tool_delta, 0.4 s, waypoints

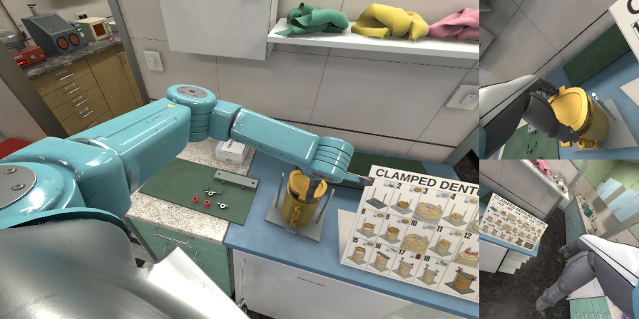R 505 92 -208, 0 100 0, 64 0 77, 96, tips 15 -12 123, 21 106 124, 4 106 125. L 187 461 378, 0 100 0, -8 0 -100, 86, tips 15 1 125, 23 -98 126, 7 -102 125. Base. Head 40 44. Camera 640, 0 70 72, 100 0 0

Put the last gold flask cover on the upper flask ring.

R500500500t500500500 L498502501500500500485t501469499i499515502m499518500 B500500500
